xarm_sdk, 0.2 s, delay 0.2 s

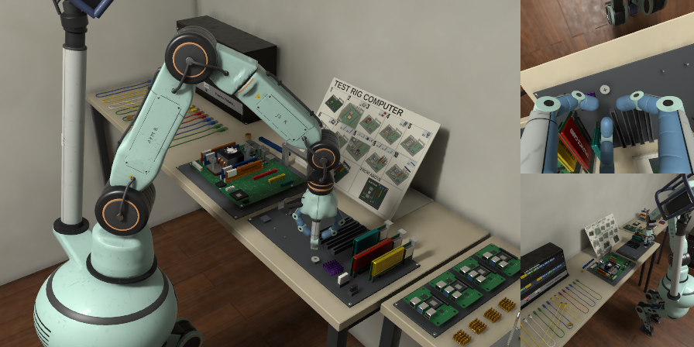R 335 -240 70, 0 1 -100, 73 68 1, 28, tips 0 -22 133, 19 11 132, -20 11 132. Base. Camera -385 -991 891, 50 69 -52, 81 -59 0
arm.set_servo_cartesian([335.1, -240.2, 70.3, 179.7, -0.3, 132.7])
arm.set_gripper_position(169)
arm.move_thumb(0.0, -21.7, 132.8)
arm.move_index(19.4, 11.3, 132.2)
arm.move_middle(-19.5, 10.6, 132.4)
base.move(0.0, 0.0, 0.0)

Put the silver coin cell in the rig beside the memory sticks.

arm.set_servo_cartesian([334.3, -244.4, 40.3, 180.1, 0.0, 132.8])
arm.move_thumb(0.0, -21.6, 132.9)
arm.move_index(19.4, 11.4, 132.1)
arm.move_middle(-18.9, 10.1, 132.7)
base.move(-0.1, 0.2, 0.0)
